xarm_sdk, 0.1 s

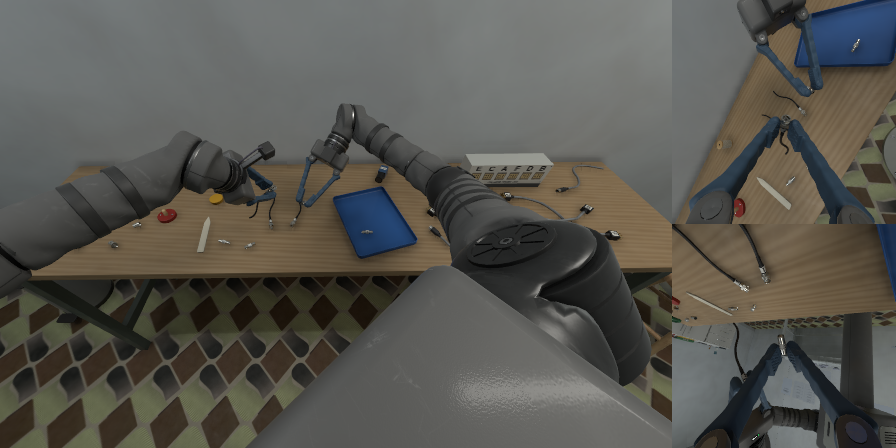R 526 -343 139, -13 80 -59, -87 -38 -32, 9. L 567 -262 197, 30 -57 -77, -81 28 -52, 13. Camera 78 -53 644, 49 -44 -75, -67 -74 0
right.set_servo_cartesian([526.0, -342.5, 139.1, -151.2, 47.9, -44.2])
right.set_gripper_position(65)
left.set_servo_cartesian([566.7, -262.4, 197.4, -145.7, -22.1, -123.5])
left.set_gripper_position(88)

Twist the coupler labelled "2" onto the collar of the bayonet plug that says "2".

right.set_servo_cartesian([522.7, -341.2, 166.7, -135.7, 57.0, -34.3])
right.set_gripper_position(36)
left.set_servo_cartesian([561.0, -268.4, 201.0, -146.3, -28.1, -121.2])
left.set_gripper_position(0)
